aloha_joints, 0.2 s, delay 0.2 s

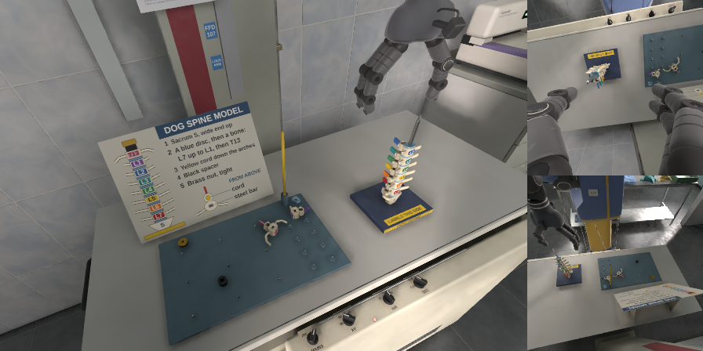R joints 145 45 -125 122 -77 34 86, 609 -277 352, 1 0 -100, 29 96 0, 125, tips 0 -76 177, 15 71 178, -15 72 178. Torso joints 654. Base. Camera 264 183 616, 69 -27 -67, -44 -89 -9
[2.534, 0.787, -2.176, 2.129, -1.352, 0.601, 1.497, 0.82, 0.000, -0.076, 0.177, 0.015, 0.071, 0.178, -0.015, 0.072, 0.178, 0.654, 0.000, 0.000, 0.000]

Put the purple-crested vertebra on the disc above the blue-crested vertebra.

[2.449, 0.721, -2.143, 2.161, -1.252, 0.537, 1.652, 0.63, 0.000, -0.064, 0.177, 0.015, 0.052, 0.178, -0.015, 0.054, 0.178, 0.654, 0.000, 0.000, 0.000]
